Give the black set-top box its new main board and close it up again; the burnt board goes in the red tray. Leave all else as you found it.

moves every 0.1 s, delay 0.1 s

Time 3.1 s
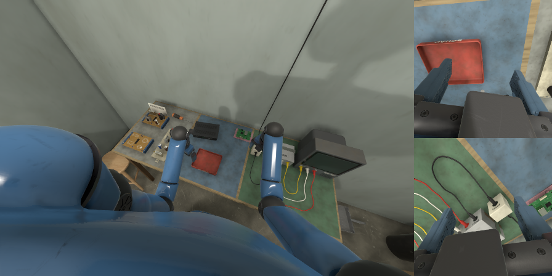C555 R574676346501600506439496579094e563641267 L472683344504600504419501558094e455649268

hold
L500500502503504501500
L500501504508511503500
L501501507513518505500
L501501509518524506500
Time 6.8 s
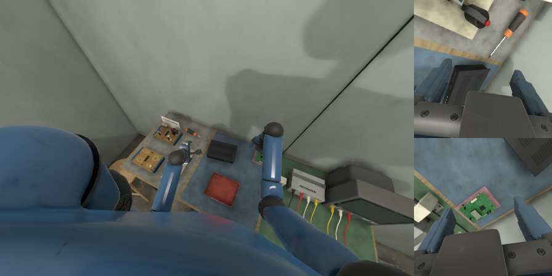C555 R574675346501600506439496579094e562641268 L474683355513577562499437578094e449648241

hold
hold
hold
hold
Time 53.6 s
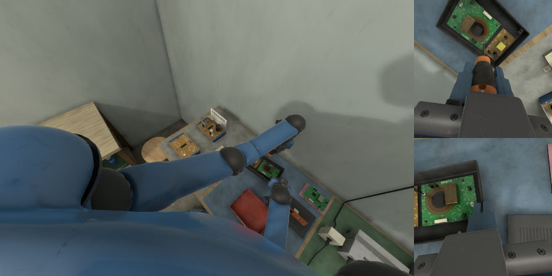C555 R603692311543574552577501436002e548647206 L589663341500600500403500524033e521605300

L498503500500455500500
L498502499500446500500
L498502499500444500500
L499502499500444501500
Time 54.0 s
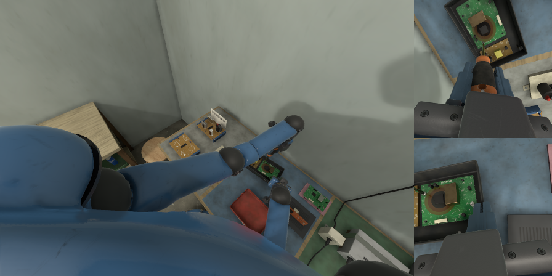C555 R603692311543574552577501436002e548647206 L589664341501600500405501469033e521606300

L499502500500444501500
L499502499500443500500
L498502499500443500500
L499502499500444500500
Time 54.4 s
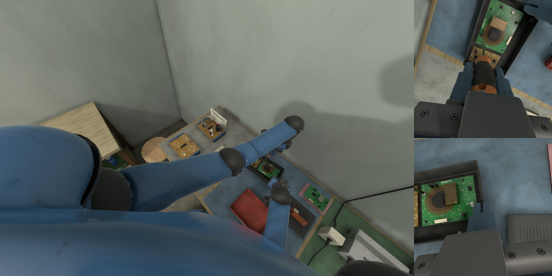C555 R603692311543574552577501436002e548647206 L589664340500600500471500404033e520607299

L499502499500444501500
L500502499500443501500
L500502499500443500500
L499502500500444500500
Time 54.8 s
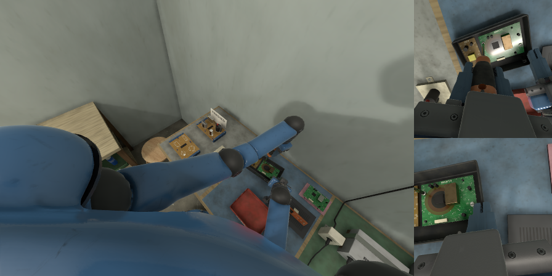C555 R603692311543574552577501436002e548647206 L589664340500600500554500416033e520607299

L500502500500444500500
L500502500500443501500
L500502500500443501500
L500502500500443501500
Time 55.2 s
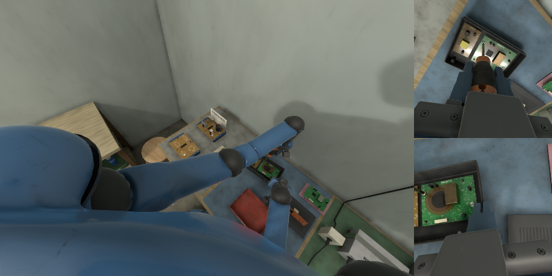C555 R603692311543574552577501436002e548647206 L589664340501600500599499485033e520606299

L500502500500444501500
L500502500500444501500
L499502500500444501500
L499502501500443501500
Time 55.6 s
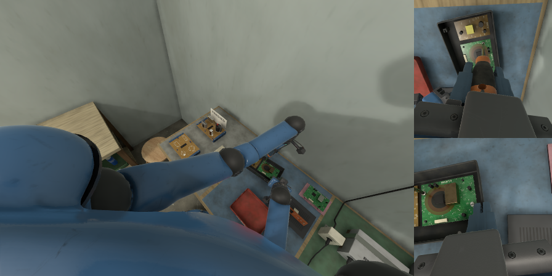C555 R603692311543574552577501436002e548647206 L590664340501600500576500565033e521606299

L499502501500447501500
L499502500500467501500
hold
hold
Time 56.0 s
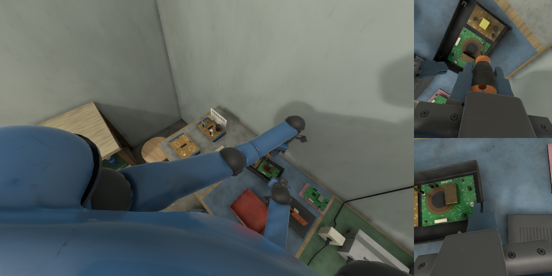C555 R603692311543574552577501436002e548647206 L590664340501600500527500596033e521605299

hold
L499498500
L499495500500503501500
L499494499500523501500
L499497499500545500500
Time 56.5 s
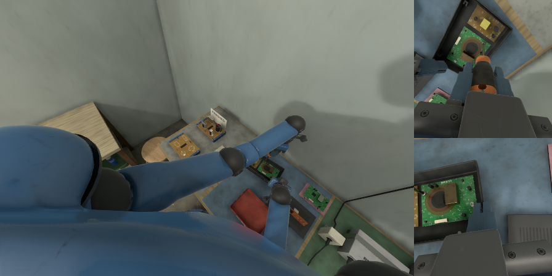C555 R603692311543574552577501436002e548647206 L590663340500600500527500596033e521605299

L499499499500554500500
L499499499500555500500
L499499499500556500500
L499500499500555500500
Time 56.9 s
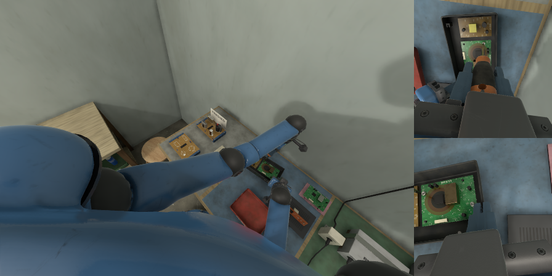C555 R603692311543574552577501436002e548647206 L589662340500600500591500541033e521606299

L499500500500555500500
L499499500500556500500
L499499501500556500500
L499500501500556500500
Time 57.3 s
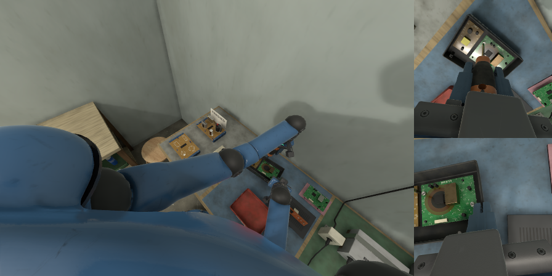C555 R603692311543574552577501436002e548647206 L589662340500600500595500468033e520606299

L499500500500556500500
L499500500500555500500
L499499501500555500500
L500499501500556500500
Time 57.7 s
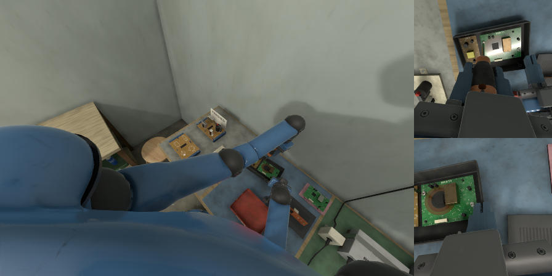C555 R603692311543574552577501436002e548647206 L589662340500600500528500404033e520607299

L500499501500556500500
L500500501500556500500
L501500501500555500500
L501499500500555500500
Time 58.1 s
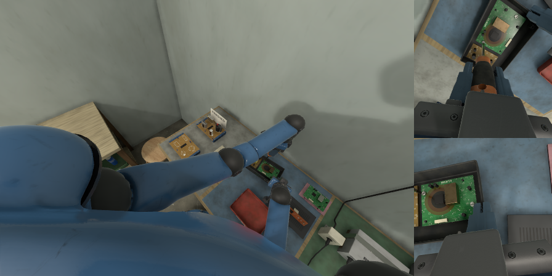C555 R603692311543574552577501436002e548647206 L589662340500600500455500411033e520606299

L501498500500556500500
L501499500500556500500
L501500500500556499500
L500500500500551499500
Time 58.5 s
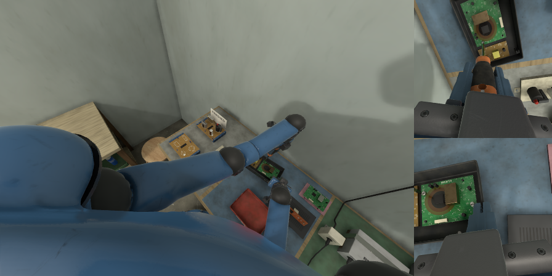C555 R603692311543574552577501436002e548647206 L589662341500600500401500486033e521605300

L500504500500532500500
L500507500500507500500
L500505500500478500500
L498503500500455500500
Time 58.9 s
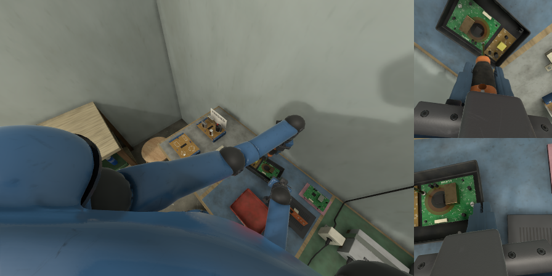C555 R603692311543574552577501436002e548647206 L590664341500600500403500522033e521605300

L498503500500445500500
L498503500500443500500
L499503499500444501500
L499503499500444501500
